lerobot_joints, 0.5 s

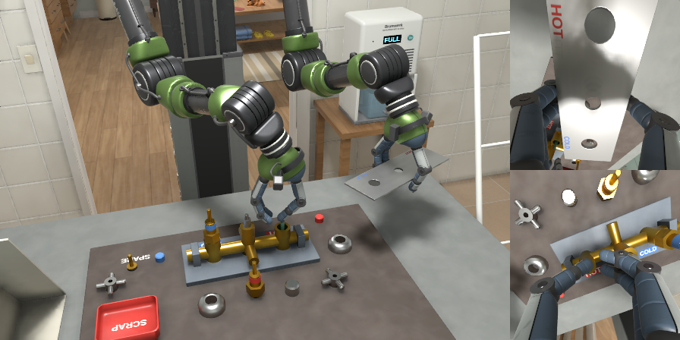R joints -26 26 77 23 -78 129, 597 55 122, 4 -12 -99, -26 -96 11, 8, tips 0 -11 142, 12 14 145, -12 14 145. L joints 10 11 103 -9 -76 -168, 576 329 153, -1 0 -100, 92 40 -1, 56, tips 0 38 145, 12 -35 146, -12 -35 146. Torso joints 790. Base. Camera 1346 -131 693, -84 17 -51, 22 98 -4
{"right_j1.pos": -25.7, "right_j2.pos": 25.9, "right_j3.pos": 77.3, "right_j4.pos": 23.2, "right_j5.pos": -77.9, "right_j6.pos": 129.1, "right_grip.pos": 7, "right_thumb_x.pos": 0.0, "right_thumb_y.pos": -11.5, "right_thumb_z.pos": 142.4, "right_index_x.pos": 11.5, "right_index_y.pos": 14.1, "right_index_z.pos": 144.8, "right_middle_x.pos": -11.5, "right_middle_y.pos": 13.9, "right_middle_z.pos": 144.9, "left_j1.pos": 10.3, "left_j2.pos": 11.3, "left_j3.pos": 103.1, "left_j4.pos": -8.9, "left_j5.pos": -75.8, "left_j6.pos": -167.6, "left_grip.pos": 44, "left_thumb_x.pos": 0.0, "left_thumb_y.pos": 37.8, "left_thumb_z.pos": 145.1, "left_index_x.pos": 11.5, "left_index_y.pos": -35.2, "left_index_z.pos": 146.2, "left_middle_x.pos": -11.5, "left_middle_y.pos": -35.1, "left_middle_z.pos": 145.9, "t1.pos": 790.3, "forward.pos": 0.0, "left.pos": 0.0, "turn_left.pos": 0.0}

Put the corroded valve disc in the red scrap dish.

{"right_j1.pos": -29.4, "right_j2.pos": 23.8, "right_j3.pos": 80.2, "right_j4.pos": 21.3, "right_j5.pos": -79.2, "right_j6.pos": 130.0, "right_grip.pos": 16, "right_thumb_x.pos": 0.0, "right_thumb_y.pos": -19.5, "right_thumb_z.pos": 145.4, "right_index_x.pos": 11.5, "right_index_y.pos": 18.1, "right_index_z.pos": 146.8, "right_middle_x.pos": -11.5, "right_middle_y.pos": 17.9, "right_middle_z.pos": 146.9, "left_j1.pos": 10.3, "left_j2.pos": 11.3, "left_j3.pos": 103.1, "left_j4.pos": -8.9, "left_j5.pos": -75.9, "left_j6.pos": -167.6, "left_grip.pos": 32, "left_thumb_x.pos": 0.0, "left_thumb_y.pos": 30.2, "left_thumb_z.pos": 144.0, "left_index_x.pos": 11.5, "left_index_y.pos": -30.6, "left_index_z.pos": 145.4, "left_middle_x.pos": -11.5, "left_middle_y.pos": -31.0, "left_middle_z.pos": 145.6, "t1.pos": 790.4, "forward.pos": 0.0, "left.pos": 0.0, "turn_left.pos": 0.0}
